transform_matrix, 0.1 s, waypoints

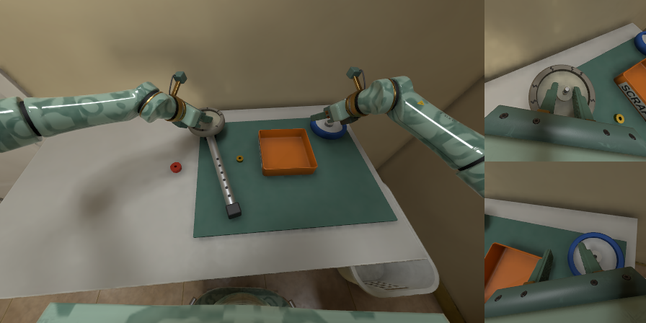R 685 -254 94, 56 34 -75, 52 -85 0, 50. L 667 137 92, 57 -43 -70, -60 -80 0, 28. Base. Camera 197 2 510, 57 1 -82, 2 -100 0
right matrix: 0.642 0.523 0.561 0.685 0.394 -0.852 0.344 -0.254 0.658 0.000 -0.753 0.094; gripper: 0.050
left matrix: 0.561 -0.598 0.572 0.667 -0.420 -0.802 -0.426 0.137 0.714 -0.001 -0.701 0.092; gripper: 0.028
base: 0.000 0.000 0.000

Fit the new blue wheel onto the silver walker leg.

right matrix: 0.716 0.342 0.609 0.708 0.272 -0.940 0.209 -0.306 0.643 0.016 -0.765 0.082
left matrix: 0.561 -0.597 0.573 0.667 -0.419 -0.802 -0.425 0.137 0.714 -0.002 -0.701 0.091; gripper: 0.016
base: 0.001 0.000 0.000
